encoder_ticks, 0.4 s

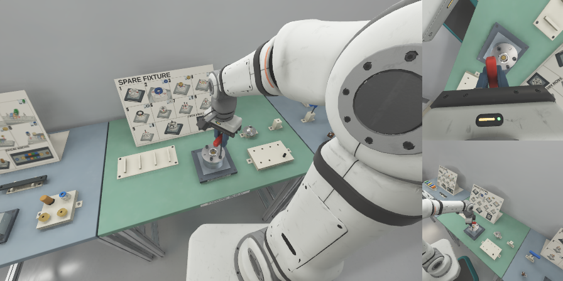R joints -19 -1 126 0 55 -125, 395 114 1024, -1 0 -100, 59 81 -1, 17. Torso joints 462. Camera 1 150 1489, 65 0 -76, 0 -100 0
1834,2040,3485,2047,2672,627,17,462

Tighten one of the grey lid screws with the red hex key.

1836,2045,3492,2051,2659,495,0,462
